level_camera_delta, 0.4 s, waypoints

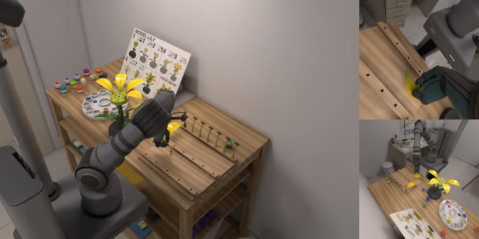R -53 928 972, 28 88 38, -61 47 -64, 1, tips 14 34 102, 19 48 104, 4 48 102. Base. Camera 1022, 0 64 77, 100 0 0

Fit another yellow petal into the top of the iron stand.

R409451489521470534499t501512494i499494498m499495498 B500500500
